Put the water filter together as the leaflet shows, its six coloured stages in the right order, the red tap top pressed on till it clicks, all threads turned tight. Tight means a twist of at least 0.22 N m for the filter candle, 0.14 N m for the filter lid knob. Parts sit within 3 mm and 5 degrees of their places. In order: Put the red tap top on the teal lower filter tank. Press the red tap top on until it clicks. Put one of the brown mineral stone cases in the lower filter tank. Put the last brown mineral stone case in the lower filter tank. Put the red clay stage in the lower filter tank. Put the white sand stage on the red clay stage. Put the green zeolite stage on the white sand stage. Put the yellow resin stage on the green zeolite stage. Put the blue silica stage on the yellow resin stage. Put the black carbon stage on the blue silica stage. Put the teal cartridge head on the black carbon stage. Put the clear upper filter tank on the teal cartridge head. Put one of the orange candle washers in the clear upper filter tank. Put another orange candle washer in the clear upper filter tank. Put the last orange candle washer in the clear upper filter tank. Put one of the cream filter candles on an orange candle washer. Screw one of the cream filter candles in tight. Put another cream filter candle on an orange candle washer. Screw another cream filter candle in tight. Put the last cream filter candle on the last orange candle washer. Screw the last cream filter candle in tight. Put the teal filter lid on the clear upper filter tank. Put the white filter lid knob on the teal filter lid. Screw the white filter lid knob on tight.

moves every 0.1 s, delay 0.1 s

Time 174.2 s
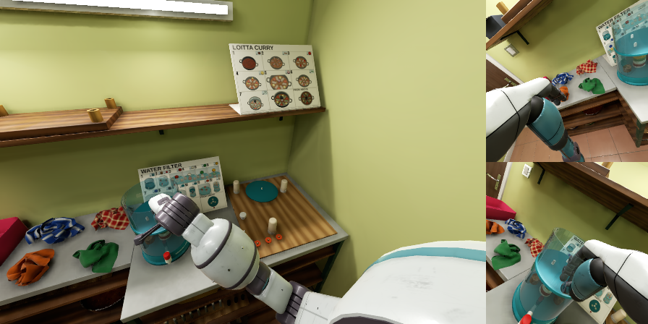C531 R428628360480595524442469575000t522548652i533567654m510568654e543653301 L356616281501600500555500417119t521513652i530370654m506370654e362597148 E467531

Rt499500500i500499500m500499500
R500500500501500500500t500499500i500501500m500501500
hold
Rt500500499i500501500m500501500
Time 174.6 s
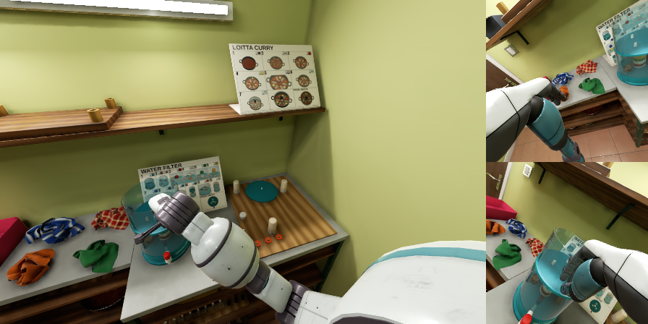C531 R428628360481595524441470575003t522546653i533569654m510569654e543653302 L355616281501600500555500417119t521513652i530370654m506370654e362597148 E467531

R500500500t500499500i500501500m500501500
R500497500t500496500i500505500m500505500
R500492499t500490500i500511500m500510500
R500483499t500487500i500515500m499512500
